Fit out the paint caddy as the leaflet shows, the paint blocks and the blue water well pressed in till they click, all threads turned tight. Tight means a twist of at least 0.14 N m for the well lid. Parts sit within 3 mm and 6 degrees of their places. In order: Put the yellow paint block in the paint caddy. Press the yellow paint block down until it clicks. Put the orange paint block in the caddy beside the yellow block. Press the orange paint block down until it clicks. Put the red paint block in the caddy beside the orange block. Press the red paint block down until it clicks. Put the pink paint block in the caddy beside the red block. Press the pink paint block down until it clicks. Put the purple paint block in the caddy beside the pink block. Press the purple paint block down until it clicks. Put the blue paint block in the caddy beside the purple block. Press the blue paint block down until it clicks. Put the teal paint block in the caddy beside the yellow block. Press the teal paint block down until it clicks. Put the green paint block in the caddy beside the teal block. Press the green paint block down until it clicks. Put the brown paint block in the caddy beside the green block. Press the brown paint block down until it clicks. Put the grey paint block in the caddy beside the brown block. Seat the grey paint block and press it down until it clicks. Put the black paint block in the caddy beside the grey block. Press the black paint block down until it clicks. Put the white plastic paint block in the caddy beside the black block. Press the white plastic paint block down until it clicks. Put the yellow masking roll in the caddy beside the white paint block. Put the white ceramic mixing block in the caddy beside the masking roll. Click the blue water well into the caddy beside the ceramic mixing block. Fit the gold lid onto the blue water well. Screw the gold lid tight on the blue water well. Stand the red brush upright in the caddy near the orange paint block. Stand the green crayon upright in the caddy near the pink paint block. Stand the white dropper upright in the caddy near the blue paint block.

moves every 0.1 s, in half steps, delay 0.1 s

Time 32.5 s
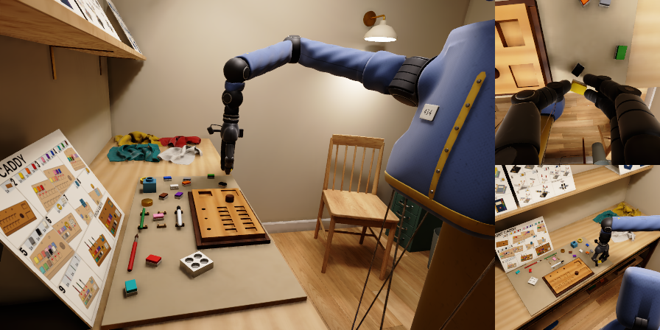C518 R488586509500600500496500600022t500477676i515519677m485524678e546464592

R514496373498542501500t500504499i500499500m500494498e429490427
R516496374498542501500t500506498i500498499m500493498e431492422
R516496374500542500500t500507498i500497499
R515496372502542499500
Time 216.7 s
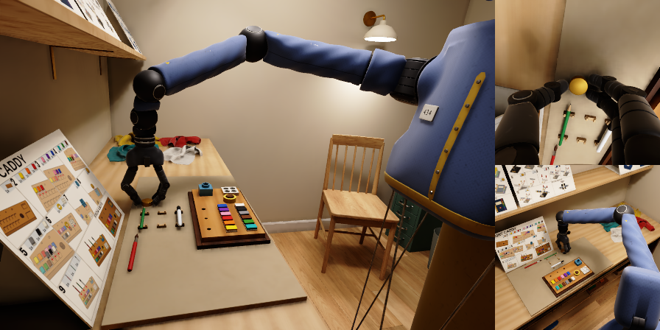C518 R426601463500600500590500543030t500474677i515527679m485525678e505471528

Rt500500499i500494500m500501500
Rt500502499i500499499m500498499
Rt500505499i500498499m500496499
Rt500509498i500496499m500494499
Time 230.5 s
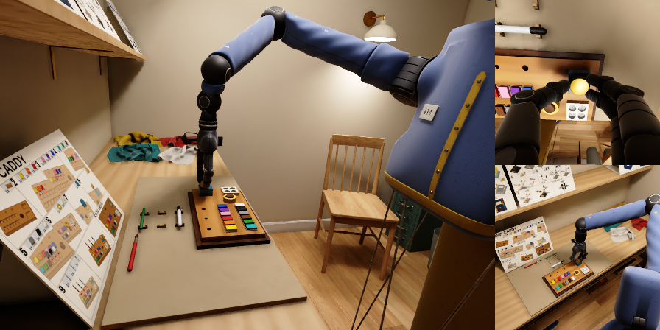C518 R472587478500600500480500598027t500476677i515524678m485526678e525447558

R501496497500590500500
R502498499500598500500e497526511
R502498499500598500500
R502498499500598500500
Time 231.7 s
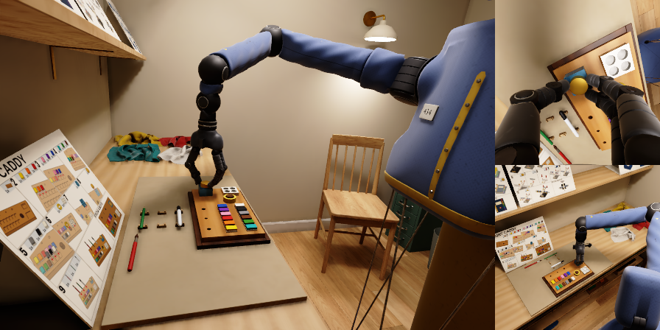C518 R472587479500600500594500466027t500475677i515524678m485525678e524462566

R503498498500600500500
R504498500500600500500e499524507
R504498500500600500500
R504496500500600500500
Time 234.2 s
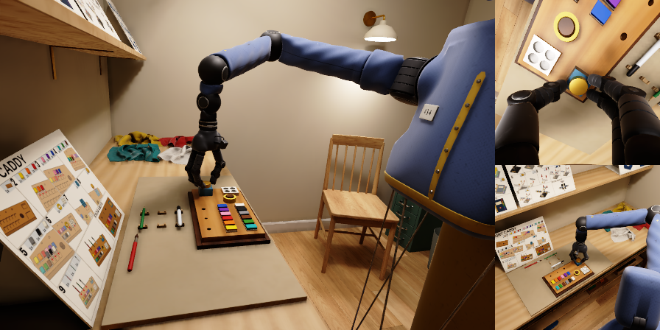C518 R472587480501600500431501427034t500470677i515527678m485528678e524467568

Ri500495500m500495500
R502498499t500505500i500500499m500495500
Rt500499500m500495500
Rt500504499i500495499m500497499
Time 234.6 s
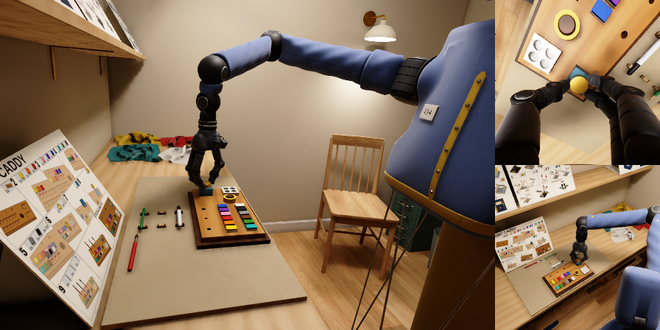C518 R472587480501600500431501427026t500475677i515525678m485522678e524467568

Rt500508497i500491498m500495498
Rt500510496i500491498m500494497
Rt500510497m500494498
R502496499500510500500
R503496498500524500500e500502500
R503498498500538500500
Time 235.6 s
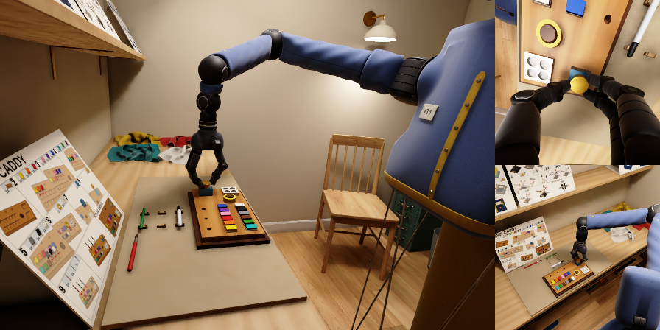C518 R472587480501600500407501464024t500476676i515525678m485522678e525465568

R503498498500556500500m500492497
R503498498500548500500
R503498498500538500500
R504498500500524500500
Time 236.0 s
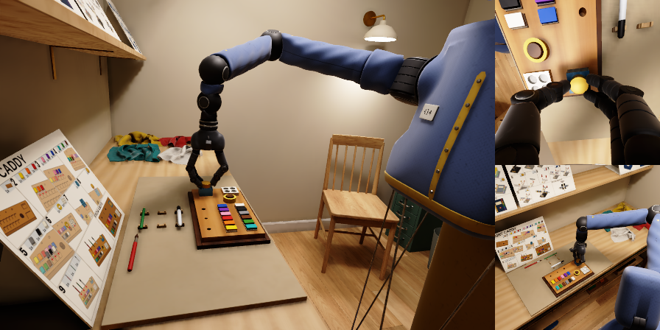C518 R473587480501600500400501495024t500476676i515524678m485522678e525466568

R503498501
hold
hold
R503498501500492500500e500498500
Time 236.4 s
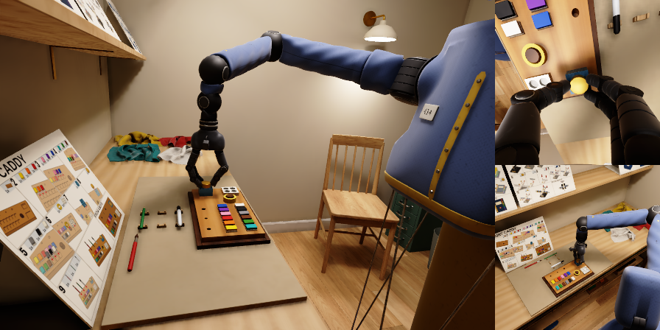C518 R473587480501600499400501502024t500476676i515524678m485523678e525467568

R503498501500484500500t500510496i500492498m500492498e500492496
R503494501501486502500t500509497i500493498
R503490501i500494498m500493498
Rt500508497
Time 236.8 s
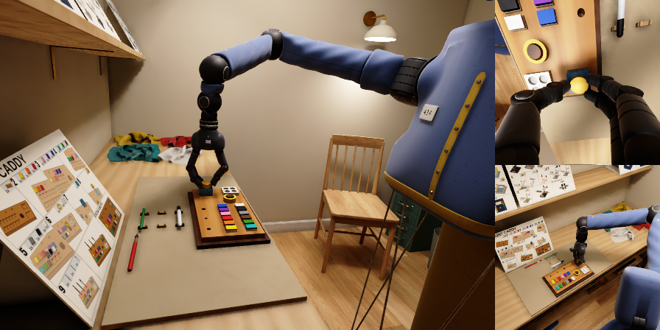C518 R473587480500600499400500494024t500476676i515524678m485523678e525465568

Rm500494498
Rt500507498
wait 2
R502496499i500494498m500495499
R502500499t500505498i500495499m500496499
Rt500502500i500498500m500499500
Rt500499500i500501500m500501500
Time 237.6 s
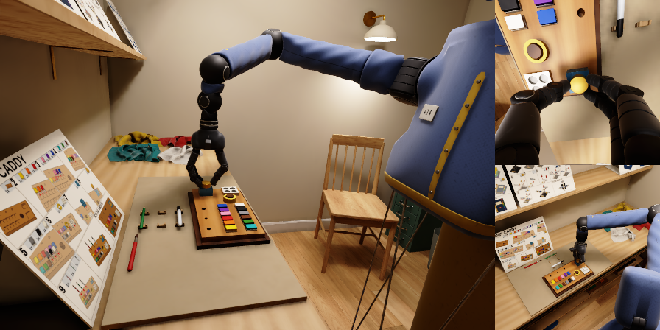C518 R473587480500600499400500494025t500476676i515524678m485523678e525465568

Rt500498500i500502500m500502500
Rt500497500i500504500m500504500
Rt500496500i500504500m500505500
Rt500493500i500506500m500506500
Ri500504499m500505500
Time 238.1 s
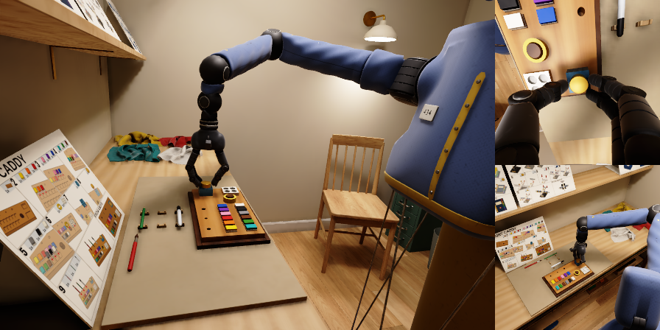C518 R473587480500600499400500494036t500470677i515530679m485528678e525465568

Ri500502499
hold
hold
R502490499
R503482498
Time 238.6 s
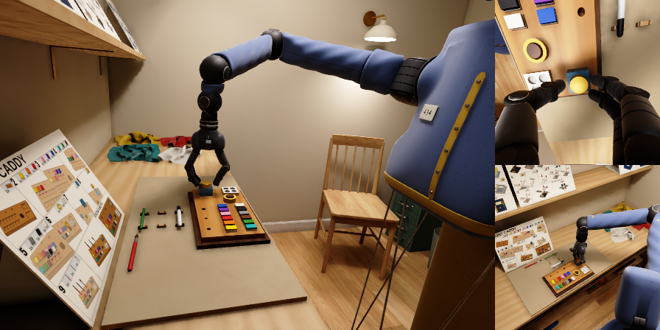C518 R473587480500600499400500494042t500467677i515532678m485531678e525465568

R503472498
R503464498
R502468499
R502478499
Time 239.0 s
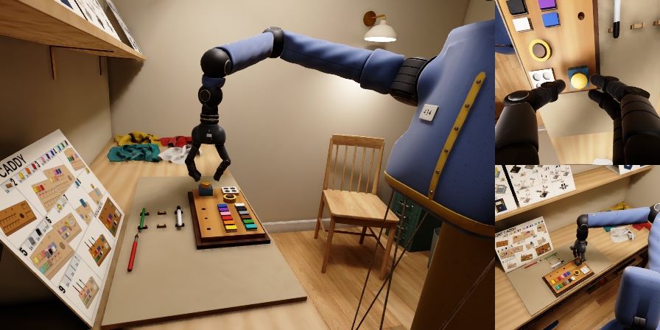C518 R473581480500600499400500494042t500467677i515532678m485531678e526463569

R501488497
hold
hold
hold
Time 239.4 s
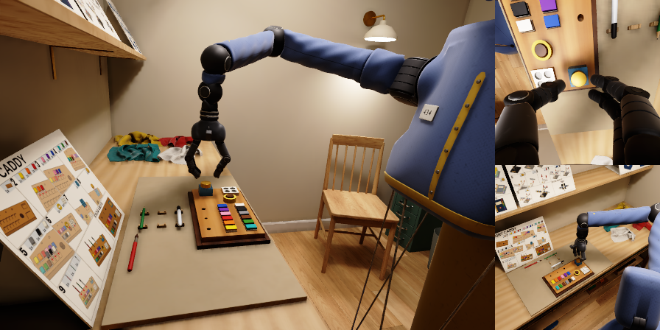C518 R473580480500600499400500494042t500467677i515532678m485531678e526462569

Rt500497501i500503501m500503501
Rt500483505i500517504m500517504
Rt500467505i500538504m500538504
Rt500454501i500544501m500544501
Rt500458495i500540496m500540496
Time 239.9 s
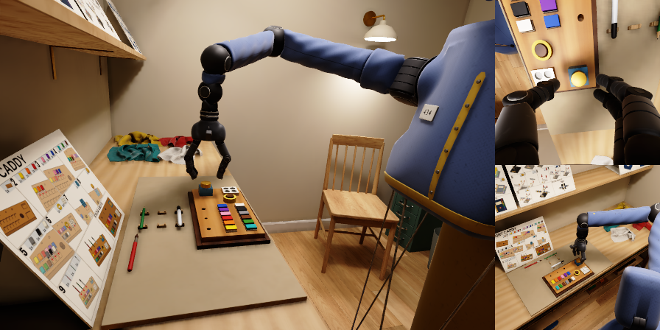C518 R473580480500600499400500494094t500442682i515558683m485558683e526462569

Rt500475494i500524495m500525495
Rt500489496
hold
hold
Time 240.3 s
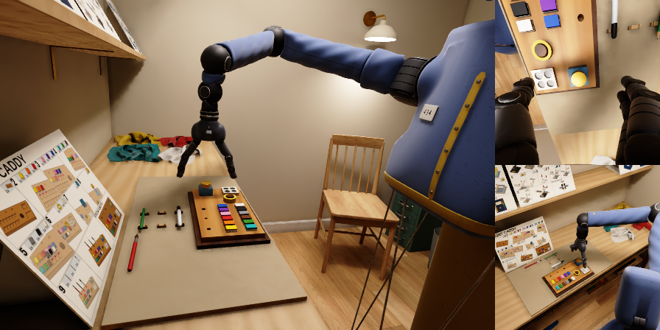C518 R473580480500600499400500494152t500409677i515589678m485590678e526462569

R502482499
R503462498e507466496
R503434496e512436489
R502412495500498500500e516436491
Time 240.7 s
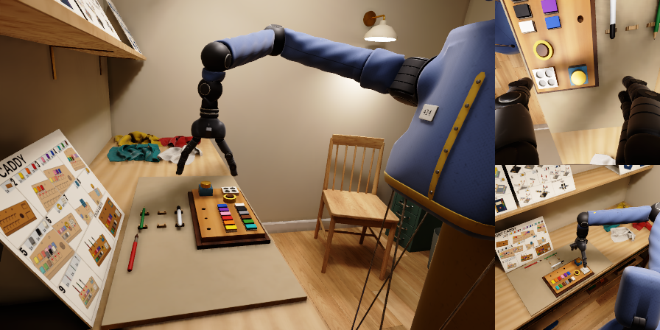C518 R473577480500600499400500494152t500408676i515590678m485591678e527459569

R501392493500492500500e518446495
R499382489502486499500e516444488
R492374477502474499500e511436475
R487376464502462499500t500502500i500498500m500498500e506432462
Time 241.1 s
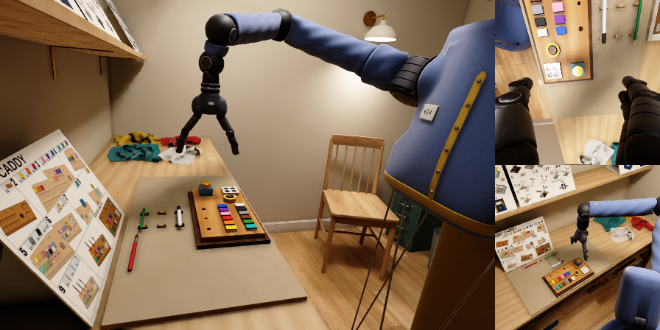C518 R472555479500600499401500488152t500408676i515590678m485591678e531445567

R484390451502448499500t500510500i500490500m500490500e506414442
R482416448502440499500t500512500i500488500m500488500e512394422
R480444445500436500500t500511500i500489500m500489500e509410422
R480462445500436500500t500508500i500489500m500490500e496446431
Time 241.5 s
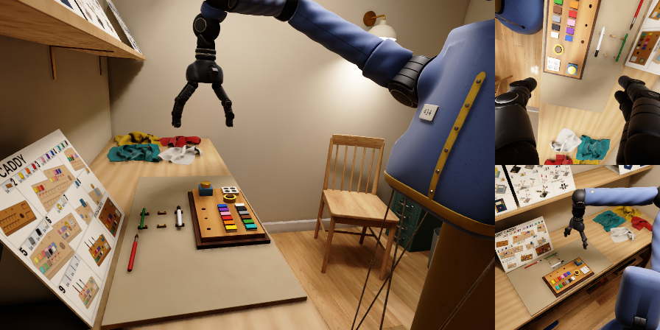C518 R469534470501600500411500454141t500417677i515580678m485581679e534426555

R481482446500436500500t500507500i500489500m500489500e486476442
R480492447500434500500t500506500i500489500m500490500e481484442
R480496445500436500500t500506500i500489500m500490500e481488442
R482496444499436503500t500507500i500488500m500489500e480496447
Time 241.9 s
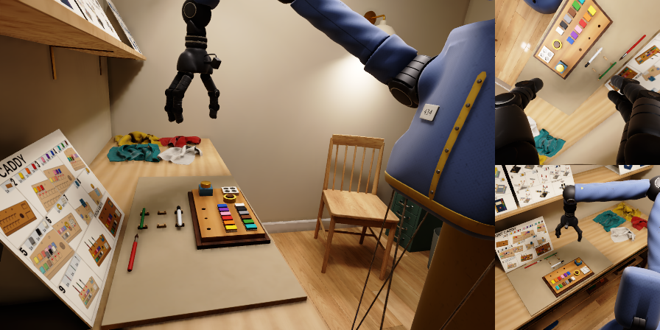C518 R464529459501600500443501418118t500427677i515567678m485568679e532417541

R482498444499436503500t500508500i500488500m500489500e477504451
R482498444500436500500t500508500i500488500m500489500
R482498444500436500500t500508500i500488497m500489500
R480496445498434501500t500509499i500488491m500489495
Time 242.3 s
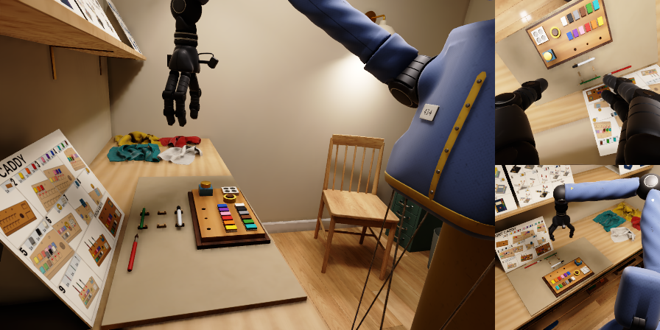C518 R460529447501600501487501401095t500436677i515553678m485555679e528415529

R480496445498434501500t500509500i500487485m500488490e491490439
R480496445499434503500t500509500i500488486m500487484e492486433
R482496444501436502500t500511496i500490491m500489487e488496438
R483498445500436500500t500512490i500490496m500490492e479516450
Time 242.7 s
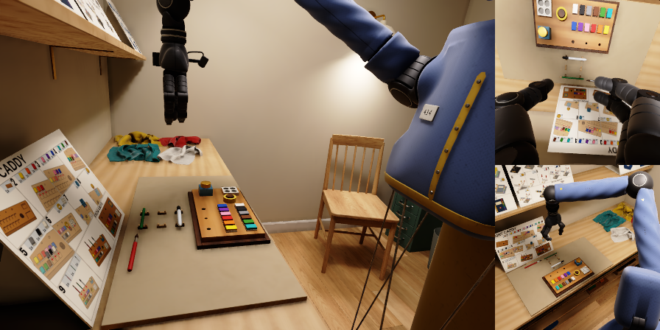C518 R454529434501600501541500409064t500448677i515533662m485536665e526412512

R480498445498436501500t500512486i500490499m500490497e480516447
R480498445499436503500t500512486i500489500m500489499e489506440
R482500444501434502500t500510491i500495500m500489500e488508438
R482504444501436502500t500507496i500495500m500495500e482518444
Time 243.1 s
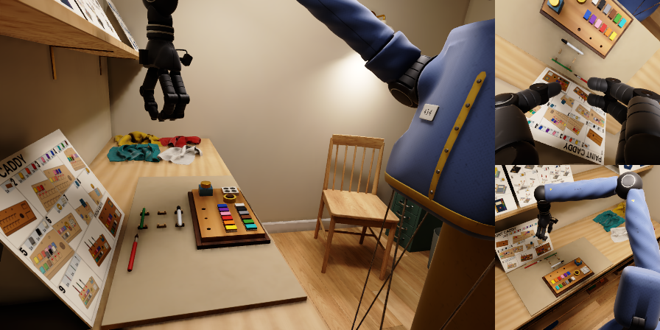C518 R450529424501600500574500433038t500464663i515523660m485525660e524413503

R480516445498434501500t500505500m500496500e473532448
R481532446498436501500t500505501e475536447
R483554450499440503500t500507500e468552456
R485572453498446505500t500507500e465558467
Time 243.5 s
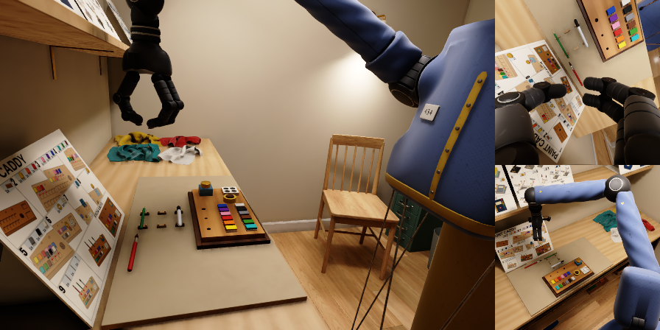C518 R445534411501600500598500481023t500473659i515518660m485518660e519420489

R488584463498456505500t500506500e467558475
R492586470499466507500t500501499i500499499m500499499
R496586477499474507500t500501500i500500499m500500499e465568494
R498588485498482505500t500502500i500501500m500501500e463576503
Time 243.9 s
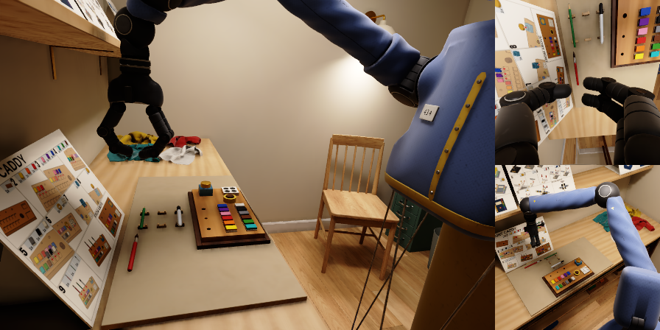C518 R442550404498600500600502509017t500479659i515518660m485518660e514428485

R499592489499488503500t500502500i500501500m500500501e469572497
R500592491499490503500
R500590491499492503500
R502588495500494500500
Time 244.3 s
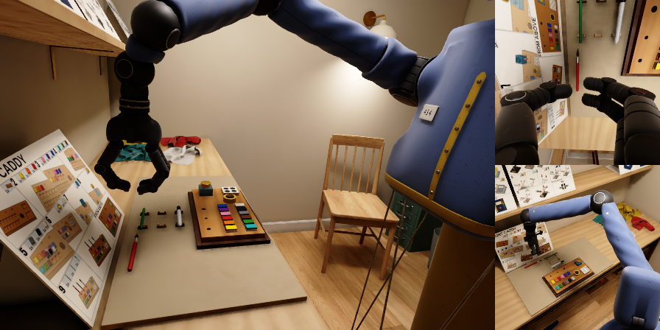C518 R441570402496600499598504520015t500480659i515518660m485518660e508441484

R502588495501496497500e474582490
R501586497502498495500e473590485
R502572499502500495500
R502550499
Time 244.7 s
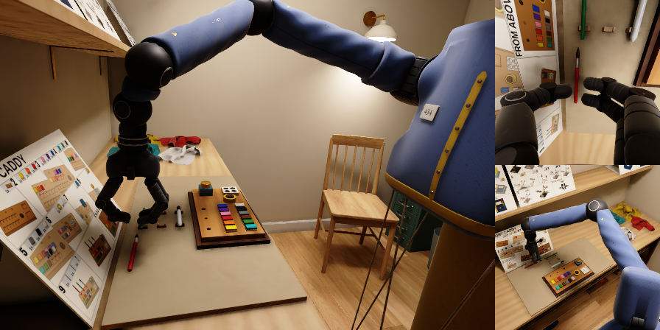C518 R441591401499600500597501524015t500480659i515518660m485518660e502459481

R503524498
hold
hold
hold
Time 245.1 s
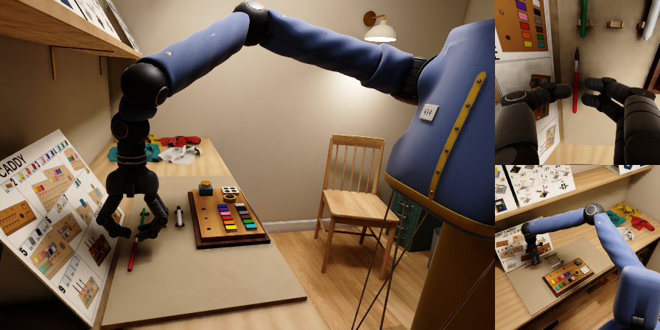C518 R441596401500600500597500523015t500480659i515518660m485518660e502462481

R500508500
R498518501
R498528501500498500500
R497532499
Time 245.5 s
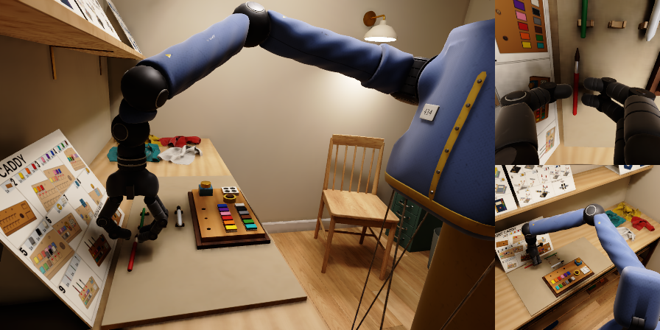C518 R441598401500600500597500523015t500480659i515518660m485518660e501463481

R499528498
R502518499500500500500
R504510500
hold
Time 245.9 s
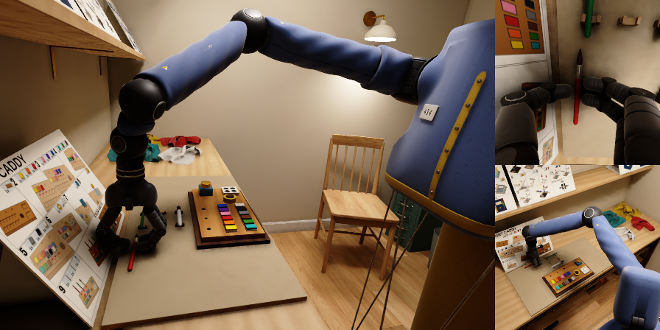C518 R440605401500600500597500524015t500480659i515518660m485518660e501468480

hold
R502496499t500504500i500496501m500495500
Rt500505500
Ri500495500m500494499
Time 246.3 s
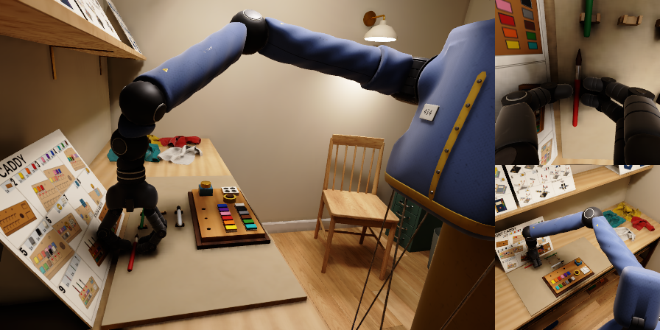C518 R440605402500600500597500524009t500483659i515516661m485514661e500468480

Rt500504500i500494500m500494500
Rt500504500i500495500m500495500
Rt500499500i500495500m500499500
Rt500500499i500499499m500499499
